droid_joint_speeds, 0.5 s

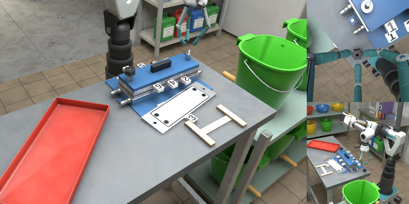R joints 116 32 -95 131 108 -83 -100, 425 -17 92, 0 0 -100, -95 -30 0, 30, tips 0 -22 199, 18 10 199, -18 10 199. Torso joints 285. Base. Camera 987 -841 587, -51 58 -63, 72 69 7

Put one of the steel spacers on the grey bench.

[0.24, 0.12, -0.15, -0.13, 0.17, 0.02, 1.48, 0.83, 0.000, -0.012, 0.004, 0.017, 0.009, 0.005, -0.017, 0.009, 0.005, -0.003, 0.000, 0.000, 0.000]
